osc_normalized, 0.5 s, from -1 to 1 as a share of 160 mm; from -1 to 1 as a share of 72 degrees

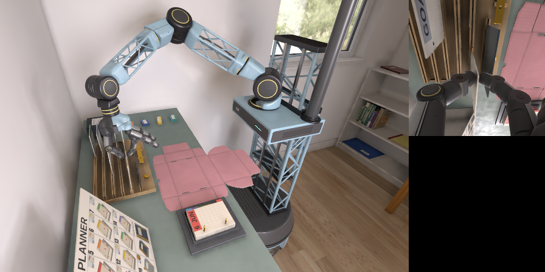R 760 86 153, -11 9 -99, -99 -3 11, 2, tips 0 -13 176, 30 124 157, 0 12 178, -30 125 157. Base. Camera 728 865 717, -31 -78 -55, -94 35 3

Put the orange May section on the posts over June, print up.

[-0.002, -0.003, 0.117, 0.000, 0.000, 0.000, 0.99, 0.000, 0.103, -0.050, 0.000, -0.043, 0.037, 0.000, -0.154, -0.078, 0.000, -0.047, 0.039, 0.000, 0.000, 0.000]
